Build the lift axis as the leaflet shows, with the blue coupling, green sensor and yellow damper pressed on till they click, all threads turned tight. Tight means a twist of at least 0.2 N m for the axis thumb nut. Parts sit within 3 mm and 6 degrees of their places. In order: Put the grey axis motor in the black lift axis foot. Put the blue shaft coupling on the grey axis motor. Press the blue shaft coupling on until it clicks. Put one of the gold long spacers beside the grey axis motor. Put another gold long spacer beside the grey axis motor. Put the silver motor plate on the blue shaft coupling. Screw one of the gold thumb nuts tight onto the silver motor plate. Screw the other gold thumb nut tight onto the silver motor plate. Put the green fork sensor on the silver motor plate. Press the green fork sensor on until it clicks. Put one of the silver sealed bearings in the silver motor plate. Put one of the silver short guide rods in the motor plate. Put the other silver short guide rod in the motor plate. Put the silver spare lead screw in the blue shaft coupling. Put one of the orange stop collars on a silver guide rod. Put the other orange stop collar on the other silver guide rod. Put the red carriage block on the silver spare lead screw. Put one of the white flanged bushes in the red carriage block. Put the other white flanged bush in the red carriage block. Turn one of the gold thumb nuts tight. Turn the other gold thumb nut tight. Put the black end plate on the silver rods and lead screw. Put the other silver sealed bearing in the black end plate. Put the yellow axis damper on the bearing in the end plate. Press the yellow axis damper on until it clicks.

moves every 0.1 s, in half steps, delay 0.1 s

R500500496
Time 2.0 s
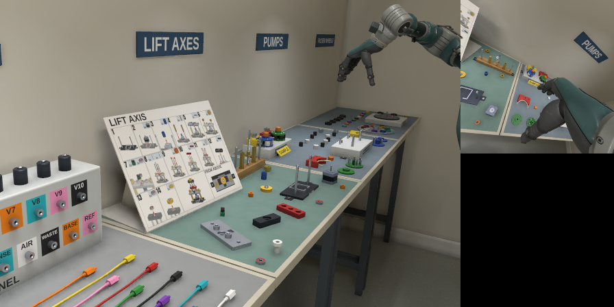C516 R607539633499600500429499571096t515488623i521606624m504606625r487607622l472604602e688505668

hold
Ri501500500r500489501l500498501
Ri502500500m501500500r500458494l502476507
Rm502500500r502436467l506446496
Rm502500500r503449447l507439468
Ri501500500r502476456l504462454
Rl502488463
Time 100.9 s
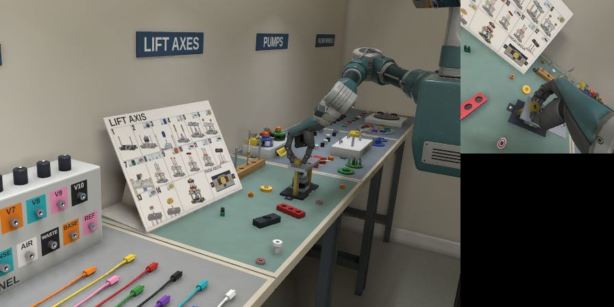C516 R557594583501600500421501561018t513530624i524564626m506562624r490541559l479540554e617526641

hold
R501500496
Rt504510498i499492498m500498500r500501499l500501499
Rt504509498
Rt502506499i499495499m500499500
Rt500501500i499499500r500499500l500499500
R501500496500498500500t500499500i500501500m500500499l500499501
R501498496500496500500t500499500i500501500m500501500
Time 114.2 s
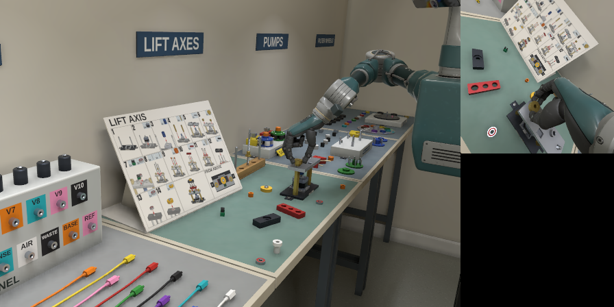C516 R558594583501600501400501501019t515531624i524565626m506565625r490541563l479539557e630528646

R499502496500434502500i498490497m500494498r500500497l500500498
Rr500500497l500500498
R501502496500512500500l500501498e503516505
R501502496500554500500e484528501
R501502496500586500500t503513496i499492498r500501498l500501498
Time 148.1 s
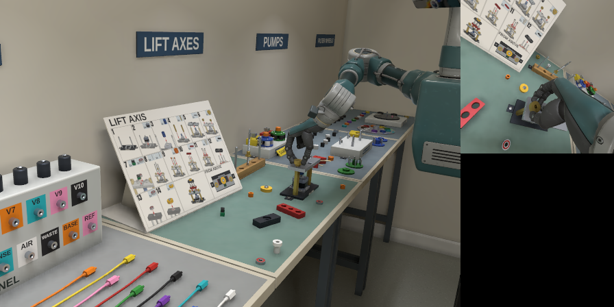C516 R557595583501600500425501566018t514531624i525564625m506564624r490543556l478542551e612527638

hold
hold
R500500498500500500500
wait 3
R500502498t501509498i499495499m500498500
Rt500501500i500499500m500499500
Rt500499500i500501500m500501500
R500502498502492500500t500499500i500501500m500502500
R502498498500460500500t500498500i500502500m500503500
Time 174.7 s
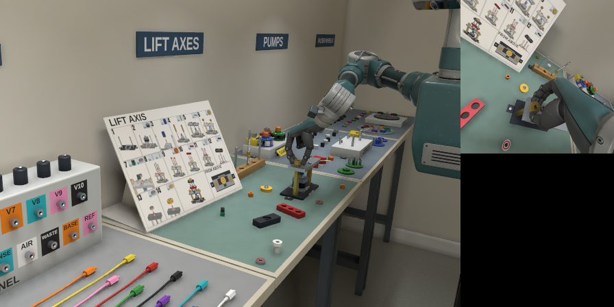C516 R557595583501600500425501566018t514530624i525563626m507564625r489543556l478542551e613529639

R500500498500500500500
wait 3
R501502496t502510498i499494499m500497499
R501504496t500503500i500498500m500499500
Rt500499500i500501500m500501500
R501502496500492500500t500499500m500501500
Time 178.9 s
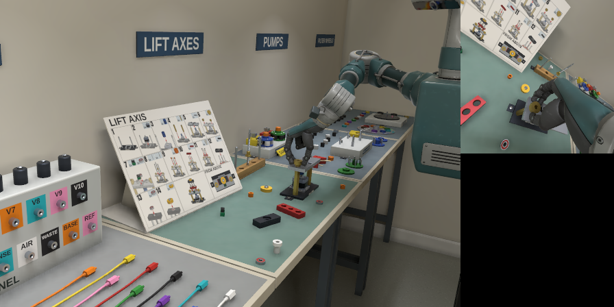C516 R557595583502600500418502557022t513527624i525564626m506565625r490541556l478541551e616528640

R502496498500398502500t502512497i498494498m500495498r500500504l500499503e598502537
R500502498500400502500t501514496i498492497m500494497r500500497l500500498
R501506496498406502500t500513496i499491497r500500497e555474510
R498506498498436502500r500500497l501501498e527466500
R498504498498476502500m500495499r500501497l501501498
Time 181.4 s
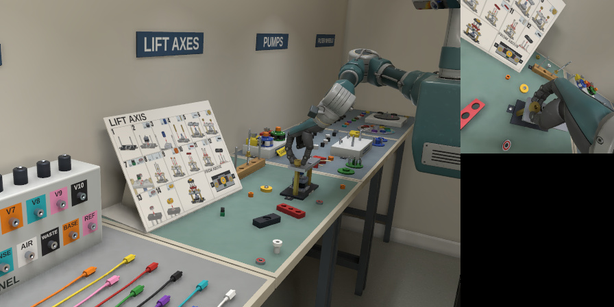C516 R557595583500600499425500566018t514530624i524563625m506564625r490543556l478542551e613527638

R500504498502500498500t500501500i500499500m500499500
R500504498502498498500t500499500i500501500m500501500
R500502498500492498500t500499500i500502500m500502500
R502496498498460500500t500499500i500503500m500503500
R503492497500424500500t501503500i500498500m500499500r500497510l501497508
R504492499500402502500t501508499i499495499m500497500r500497509
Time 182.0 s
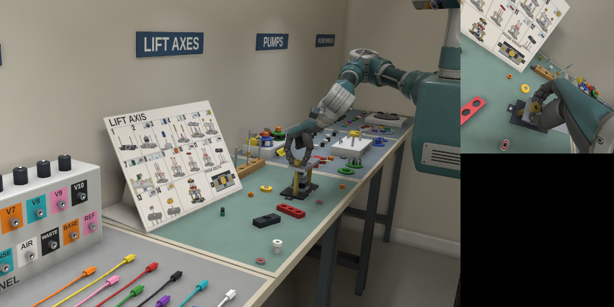C516 R557595583501600500418501557023t514527624i524565626m506566625r490543556l478542551e616528640

R502496498500398502500t501512497i499493498m500494498r500499504l500499504e598504537
R500500498498402502500t501514496i499491497m500494498r500500497l501501498
R499506496498410502500i499490497m500494497r500500497e553490511
R499506496498434502500r500500497l501501498
R499504496500470502500r500501497l500500498
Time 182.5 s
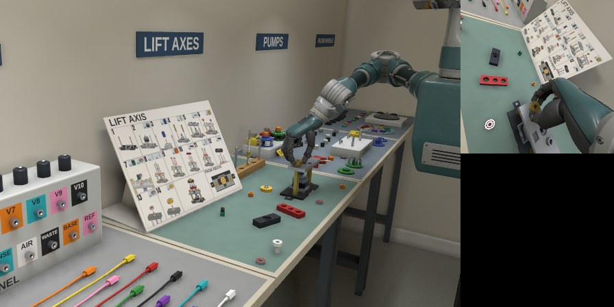C516 R557595583501600501403501477018t515531624i524564625m506564624r490540561l479540555e635527648

R501504496500516500500i498492498m499495499l500500498e498520502
R503504497500558500500
R501504496500588500500r500501498l500501498
R501504496500602500500
R501504496502606498500
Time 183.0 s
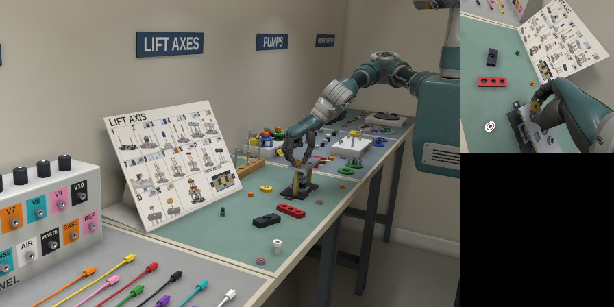C516 R557595583501600500400501497018t514531624i524563625m506563625r490541558l478540553e632529647

R500504498502608498500r500501499l500501499
R500504498502586500500
R500504498502546500500
hold
hold
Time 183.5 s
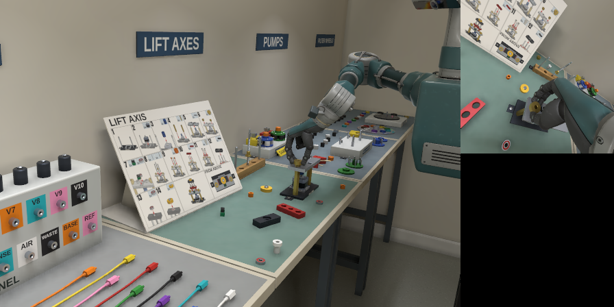C516 R557595583501600500425501566018t513530624i524563625m506563625r490543556l478542551e613530639

hold
R500500498500500500500
hold
hold
hold
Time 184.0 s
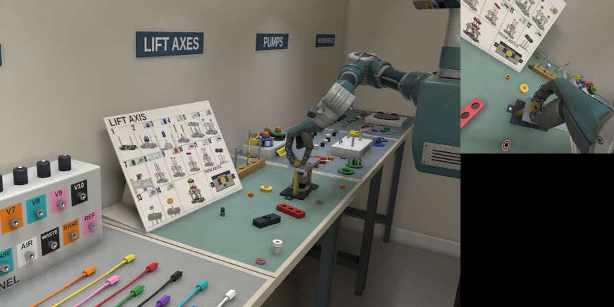C516 R557595583501600500425501566018t514530624i524563625m506563625r490543556l478542551e613530639

R500500498500500500500
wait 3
R501502496t502510498i499495499m500497499
R501504496502500500500t501503500i500499500m500499500
Rt500499500i500501500m500501500
R502502498500492500500t500499500i500501500
R502498498500458500500t500498500i500502500m500502500
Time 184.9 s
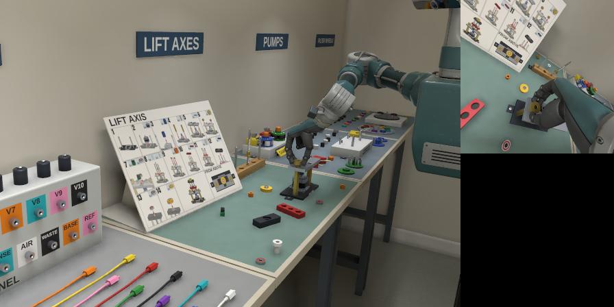C516 R557595583501600500424500566020t513528624i524564626m506564625r490543556l478542551e612530639

R500492498500424500500t502503499i500498499m501500500r500498510l501497508
R503492497500404500500t502508499i500495499m501498500r500498508l501498507
R501494496498398502500t502513497i499493498m500495498r500499504l501499504
R501500496498398502500t501515496i499491498m500494498r500500497l501501498e584498526
R501506496498404502500t500514496m500493497r500500497e557470510
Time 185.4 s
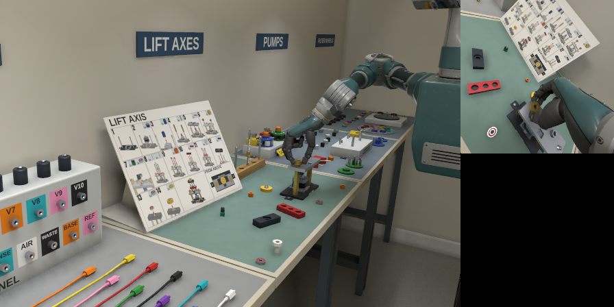C516 R557595583502600501400502500019t516530624i524564626m506564625r490541563l479540557e630530646

R499506496497436503500m500494498r500500497l500500498e529462500
R498504498498478502500r500500497l500500498
R501504496500524500500l500500498e497520503
R501506496500564498500
R501506496500592498500r500501498l500501498
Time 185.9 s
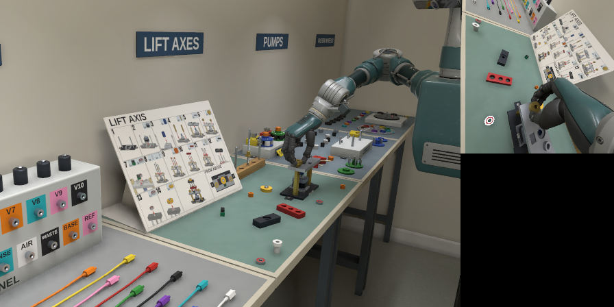C516 R557595583501600500401501484018t514530624i525563625m506564625r490541559l479540553e635528647

R501504496502604500500
R501504496502608500500
R498504498502606500500r499501499l500501499
R500504498502578498500
R500504498502538500500
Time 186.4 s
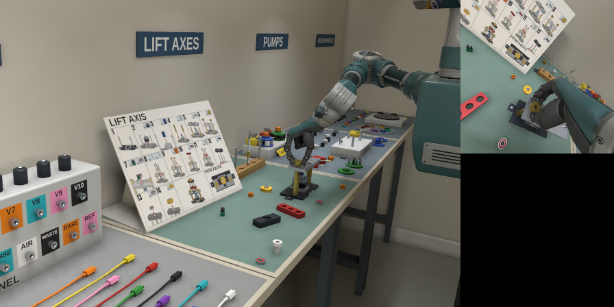C516 R557595583501600500420501560018t513530624i524562625m506564624r490542557l478541551e617529641

hold
hold
R500500498500500500500
hold
Rt504514496i498493498r500501499
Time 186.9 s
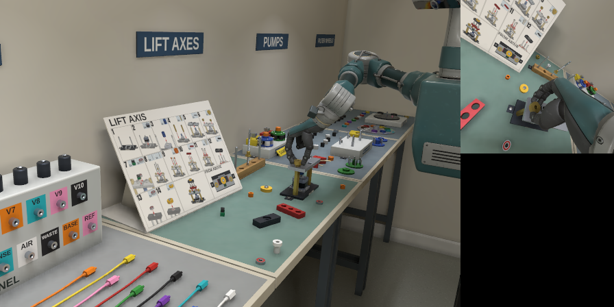C516 R557595583500600500425500566018t513530624i525562625m506564625r490542556l478542551e613529639

hold
hold
R501500496500500500500
hold
hold
hold
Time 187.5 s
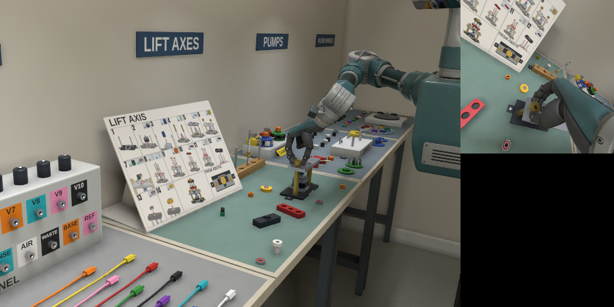C516 R557595583500600500425501566018t515530624i524563626m506563625r490543556l478542551e613529639

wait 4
R500502498t501510498i499495499m500496499
R500504498502500498500t500503500i500498500m500499500
R500504498502498498500t500499500i500501500m500501500
R500502498500492500500t500499500i500501500m500502500
R502498498498460500500t500498500i500502500m500502500
R502492498500424500500t501504499i499497499m500499500r500497510l501497509
R504490499500402502500t501508498i499494498m500497499r500497509l501497508
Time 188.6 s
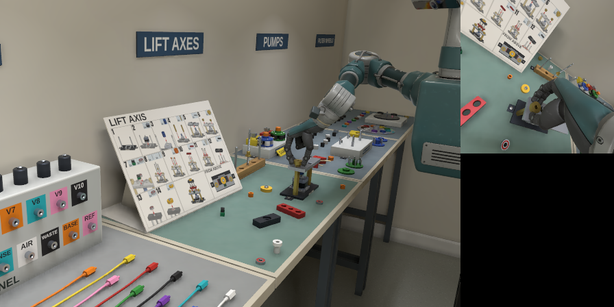C516 R557596583501600500418501557022t514528625i524564626m506566625r490543556l478542551e616529640

R502494498500396502500t501513497i499492498m500495499r500499504l501499504
R500502498498400502500t501515496i499490497m500494498r500500497l501501497e581498523
R501506496498406502500i498489497m500493498r500500497l501501497e555470510
R501506496498436502500r500500497l501500498e529462500
R500504498500476502500r500501497l500500498
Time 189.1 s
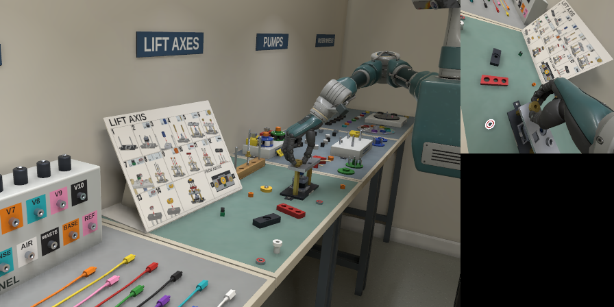C516 R557595583501600501403501475018t515531624i525564626m506564625r490540561l479540555e636527648

R501506496500524500500t500514496m500495498e497516503
R503506497500566498500
R502506498500592498500r500501498l500501498
R500504498502604498500
R500504498502606500500
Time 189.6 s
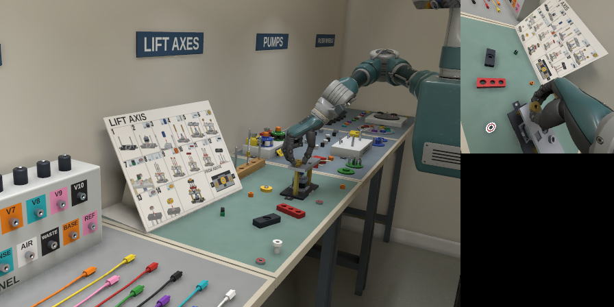C516 R557595583501600500400501501018t514530624i524563626m506564625r490541558l479540553e632527646

R500506498502606500500r500501499l500501499
R500504498502578500500
R502504498502538498500
hold
Rt504514496i499492498
